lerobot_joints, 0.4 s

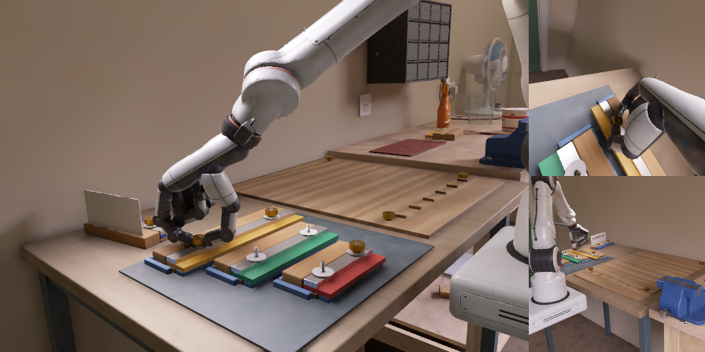R joints -45 14 110 -34 25 32, 524 429 31, -1 -1 -100, 87 50 -1, 7, tips 24 45 154, 26 84 156, 9 63 89, -14 60 79, -31 59 72. Torso joints 435. Camera -38 858 317, 67 -71 -24, -73 -68 -4
{"j1.pos": -45.5, "j2.pos": 14.2, "j3.pos": 110.3, "j4.pos": -34.5, "j5.pos": 25.3, "j6.pos": 31.8, "grip.pos": 5, "thumb_x.pos": 23.6, "thumb_y.pos": 44.8, "thumb_z.pos": 154.1, "index_x.pos": 25.6, "index_y.pos": 83.5, "index_z.pos": 155.7, "middle_x.pos": 9.2, "middle_y.pos": 63.4, "middle_z.pos": 89.4, "ring_x.pos": -14.0, "ring_y.pos": 60.0, "ring_z.pos": 79.4, "little_x.pos": -31.0, "little_y.pos": 59.2, "little_z.pos": 72.1, "t1.pos": 434.8}

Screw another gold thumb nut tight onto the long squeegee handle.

{"j1.pos": -47.8, "j2.pos": 14.7, "j3.pos": 109.5, "j4.pos": -46.4, "j5.pos": 31.3, "j6.pos": 48.1, "grip.pos": 0, "thumb_x.pos": 27.3, "thumb_y.pos": 65.4, "thumb_z.pos": 144.6, "index_x.pos": 29.6, "index_y.pos": 63.6, "index_z.pos": 144.9, "middle_x.pos": 9.2, "middle_y.pos": 64.2, "middle_z.pos": 88.5, "ring_x.pos": -14.6, "ring_y.pos": 61.0, "ring_z.pos": 78.9, "little_x.pos": -30.2, "little_y.pos": 58.7, "little_z.pos": 72.4, "t1.pos": 434.9}
